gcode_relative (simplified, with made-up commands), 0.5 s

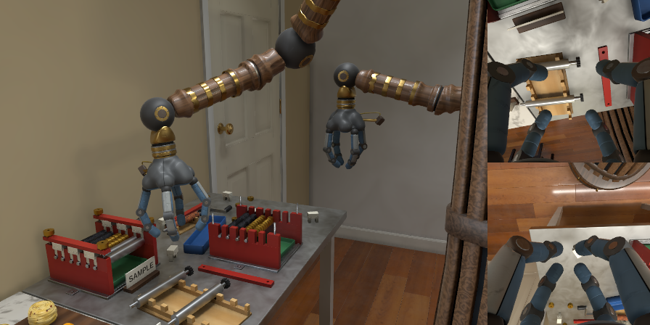R 464 -75 981, 0 -1 -100, 32 95 -1, 31, tips 0 -25 178, 26 0 179, 0 26 178, -26 0 179. L 435 554 920, -14 -5 -99, 84 -53 -9, 100, tips 0 65 179, 54 0 179, 0 -54 179, -53 0 179. Base. Camera -462 944 1309, 81 -54 -23, -56 -83 -3

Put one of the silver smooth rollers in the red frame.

T1 G91 G1 X-0.1 Y0.5 Z0.1
T2 G91 G1 X-26.2 Y59.8 Z-37.3 A0.1 B2.1 C7.3 S60.7
T2 M100 (thumb) 0.0 -20.2 0.1
T2 M100 (index) -11.0 0.0 0.1
T2 M100 (middle) 0.0 11.0 0.2
T2 M100 (ring) 10.9 0.0 0.1
